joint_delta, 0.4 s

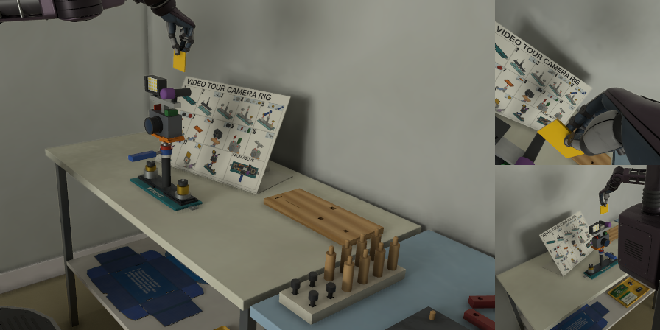R joints 103 64 -94 100 74 -67 40, 550 -291 417, -1 -1 -100, 100 -1 -1, 0, tips 13 34 105, 20 45 106, 5 44 105, -9 36 47, -18 35 43. Torso joints 762. Base. Camera -215 -1555 636, 59 74 -34, 79 -61 3

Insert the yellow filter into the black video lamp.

R493431484616440455687501t503519492i497491496m499492496r500499500l500500500 B500500500
